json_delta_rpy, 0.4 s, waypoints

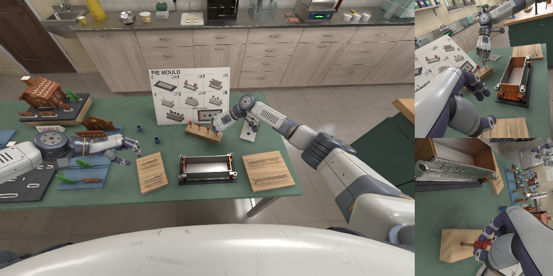R 613 -78 87, 39 22 -90, -50 86 0, 3, tips 15 32 124, 16 58 125, 6 44 74, -10 41 65, -21 39 59. L 413 261 199, -14 -45 -88, -60 75 -28, 33, tips 15 -23 124, 24 -71 125, 6 -71 125, -10 -40 66, -21 -39 60. Base. Head -3 55. Camera 122 -4 725, 57 -3 -82, -5 -100 0

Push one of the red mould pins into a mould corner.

{"right": {"position": {"x": 0.1, "y": 0.1, "z": 12.6}, "grip": 0.00, "thumb": {"thumb_x": 0.8, "thumb_y": 8.9, "thumb_z": -2.1}, "index": {"index_x": 0.9, "index_y": -7.9, "index_z": -2.4}, "middle": {"middle_x": 0.0, "middle_y": 0.0, "middle_z": -4.1}, "ring": {"ring_x": 0.0, "ring_y": 0.0, "ring_z": -4.3}, "little": {"little_x": 0.7, "little_y": 0.0, "little_z": -3.7}}, "left": {"position": {"x": 0.1, "y": 0.0, "z": 0.0}, "thumb": {"thumb_x": 0.0, "thumb_y": -0.1, "thumb_z": 0.0}, "index": {"index_x": 0.5, "index_y": -0.1, "index_z": -0.4}, "middle": {"middle_x": 0.0, "middle_y": -0.5, "middle_z": 0.0}, "ring": {"ring_x": 0.0, "ring_y": 0.0, "ring_z": 0.1}, "little": {"little_x": 0.3, "little_y": -0.1, "little_z": -0.6}}, "base": {"forward": 0.0, "left": 0.1, "turn_left": 0.0}, "head": {"pan": -0.1, "tilt": 0.0}}
